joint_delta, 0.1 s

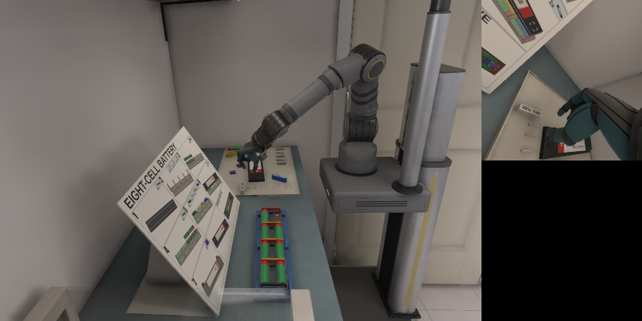R joints -85 24 -56 111 -31 49 75, 446 133 945, -6 -27 -96, 89 -46 7, 15, tips 13 20 104, 13 59 106, 5 36 62. Torso joints 511. Base. Camera 373 1068 1389, 10 -91 -41, -100 -8 -6

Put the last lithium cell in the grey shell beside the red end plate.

R565519467506508493518500t500500500i500500500m500501499 B500500500
